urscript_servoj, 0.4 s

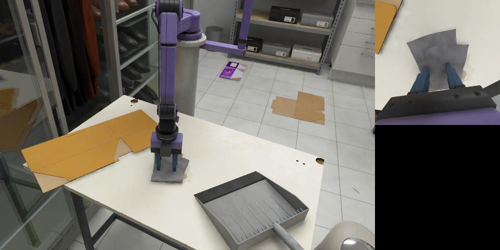R joints 8 -31 73 91 0 16 4, 490 131 14, 0 0 -100, -32 95 0, 42. Camera 1128 412 677, -77 -26 -58, -36 93 5
servoj([0.1402, -0.5371, 1.2716, 1.5843, 0.0039, 0.2843, 0.0674])
rq_move(142)

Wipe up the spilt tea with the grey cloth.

servoj([0.0556, -0.5647, 1.2748, 1.5922, 0.0000, 0.2736, 0.1833])
